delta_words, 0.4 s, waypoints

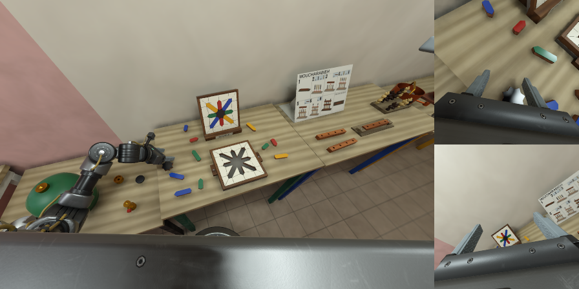R 419 121 290, -24 16 96, 90 41 16, 110. L -261 637 407, 39 79 48, 78 0 -62, 70. Base. Head 1 53. Camera 1488, 0 80 60, 100 0 0

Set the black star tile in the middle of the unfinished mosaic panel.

R right 0 L left 2 up 3 near 15 tipaway 0 close 4 B500500500
